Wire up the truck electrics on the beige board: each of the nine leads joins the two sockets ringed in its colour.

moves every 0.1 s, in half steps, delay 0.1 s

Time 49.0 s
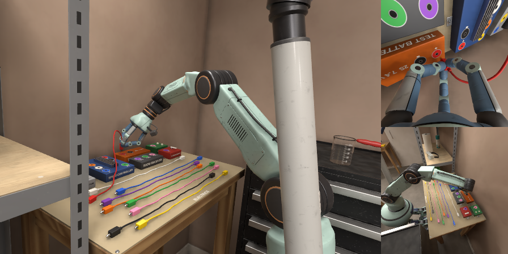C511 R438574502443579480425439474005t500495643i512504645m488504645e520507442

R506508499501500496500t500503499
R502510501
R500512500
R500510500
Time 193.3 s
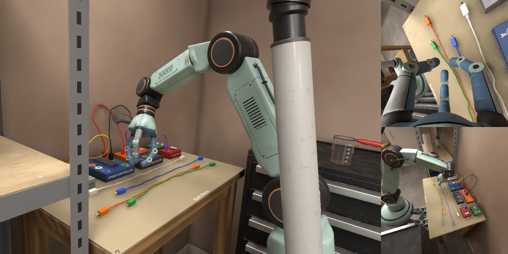C511 R464568435494583444511556582023t500480647i517510647m483510647e527484415

R476530403481546508500
R479532418486538507500
R481534435489530507500
R485532455493518505500
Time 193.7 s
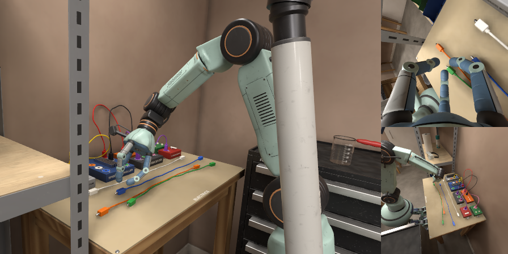C511 R458574414470574439533568566023t500480647i517510647m483510647e533479407

R489526473497508503500
R495516488
hold
hold
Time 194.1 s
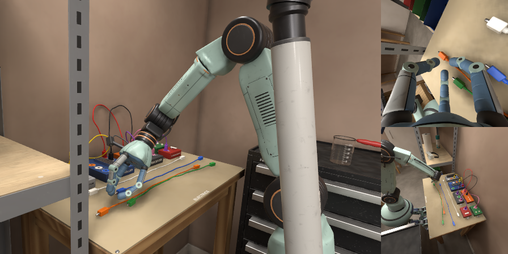C511 R456580407463571440537570561023t500480647i517510647m483510647e533479406

R500500500
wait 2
R493504489499498502500
R488508477499494502500
R484512472500492500500
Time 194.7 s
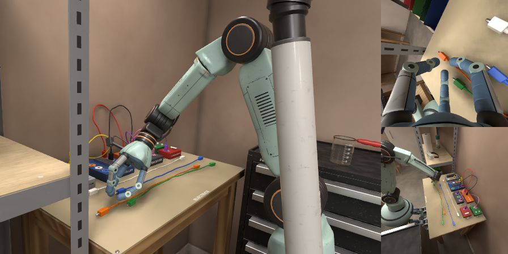C511 R455580406463571440536571561023t500480647i517510647m483510647e532479406

R484516472500492500500
R489520478500494500500
R494522485
R496518492
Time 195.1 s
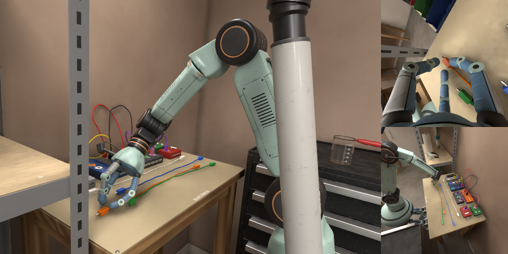C511 R452583401467571438533571563023t500480647i517510647m483510647e529481406

R498514496t500505500i496497500m505497500
R498508499
R500504500t500505500
R500502500t500503498i495498497m505497497
